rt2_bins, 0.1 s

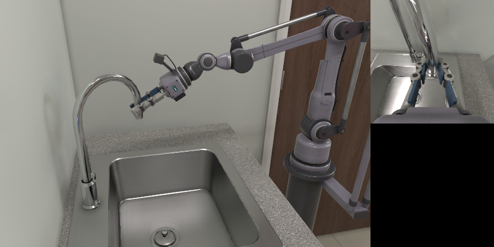R 574 -30 409, 86 3 -51, 3 -100 0, 22. Camera 614 827 765, -19 -88 -43, -98 21 0

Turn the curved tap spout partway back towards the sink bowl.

0 126 131 128 128 127 121 255
